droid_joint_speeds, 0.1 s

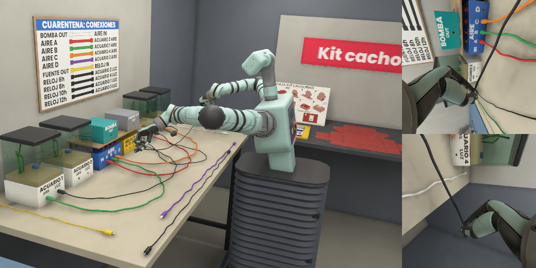R joints 80 90 -66 121 74 -106 72, 538 -424 961, 1 -70 -71, 100 1 0, 0, tips 13 32 104, 13 48 104, 6 37 56. L joints 94 95 -84 120 71 -96 70, 534 447 964, 0 71 -71, -100 0 0, 0, tips 13 -30 104, 14 -47 105, 6 -37 56. Torso joints 167. Base. Camera -150 1736 1501, 30 -91 -30, -94 -33 7

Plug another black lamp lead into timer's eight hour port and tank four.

[-0.02, -0.03, -0.01, -0.07, -0.04, 0.07, -0.06, 1.00, 0.000, 0.000, 0.000, 0.000, 0.000, 0.000, 0.000, 0.000, 0.000, 0.01, -0.07, 0.00, -0.06, 0.01, -0.03, 0.00, 1.00, 0.000, 0.000, 0.000, 0.000, 0.000, 0.000, 0.000, 0.000, 0.000, 0.000, -0.004, 0.003, 0.00]
